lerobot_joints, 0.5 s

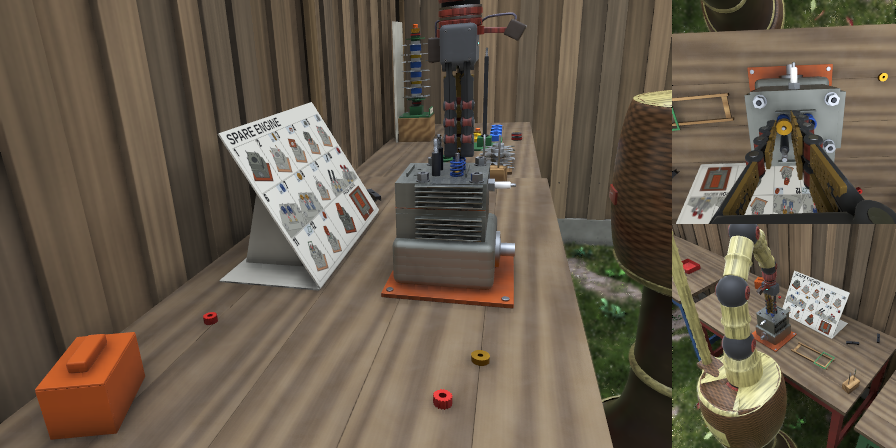R joints -29 8 36 97 0 39 29, 477 252 222, -1 0 -100, 0 100 0, 20. Torso joints 272. Base. Camera 405 1088 381, 31 -89 -33, -95 -31 -7
{"j1.pos": -29.3, "j2.pos": 8.3, "j3.pos": 35.9, "j4.pos": 96.7, "j5.pos": 0.2, "j6.pos": 39.3, "j7.pos": 28.9, "grip.pos": 15, "t1.pos": 271.6, "forward.pos": 0.0, "left.pos": 0.0, "turn_left.pos": 0.0}

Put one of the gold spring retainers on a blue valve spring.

{"j1.pos": -29.3, "j2.pos": 9.5, "j3.pos": 36.3, "j4.pos": 96.0, "j5.pos": 0.1, "j6.pos": 38.4, "j7.pos": 29.0, "grip.pos": 9, "t1.pos": 271.0, "forward.pos": 0.0, "left.pos": 0.1, "turn_left.pos": 0.0}
